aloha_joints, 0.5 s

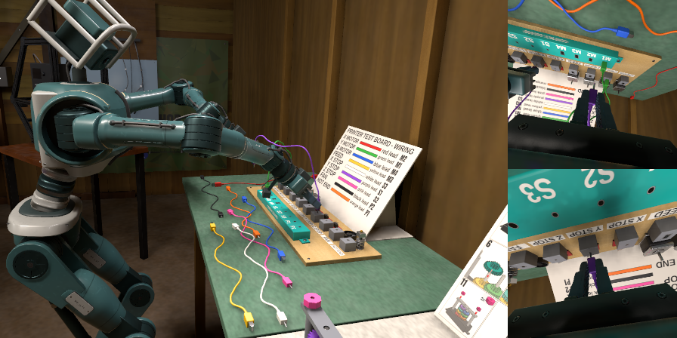R joints 93 31 -112 76 52 -44 70, 694 -192 71, 71 -1 -70, 1 100 0, 13. L joints 101 18 -100 103 53 -79 91, 543 11 169, 70 -1 -71, 1 100 0, 13. Torso joints 334. Base. Camera 210 -1224 467, 26 93 -25, 97 -26 3
[1.761, 0.313, -1.753, 1.804, 0.933, -1.372, 1.597, 0.12, 1.617, 0.534, -1.959, 1.323, 0.910, -0.769, 1.221, 0.12, 0.334, 0.000, 0.000, 0.000]

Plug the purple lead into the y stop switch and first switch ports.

[1.761, 0.312, -1.753, 1.802, 0.933, -1.371, 1.596, 0.00, 1.606, 0.532, -1.958, 1.315, 0.909, -0.760, 1.223, 0.00, 0.334, 0.000, 0.000, 0.000]
